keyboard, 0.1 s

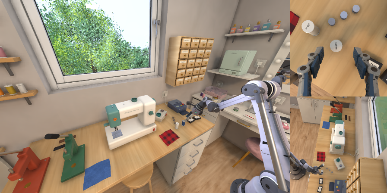R 379 567 694, -38 90 23, 51 0 86, 60. Camera 657, 0 45 89, 100 0 0

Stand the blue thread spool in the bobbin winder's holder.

> s2
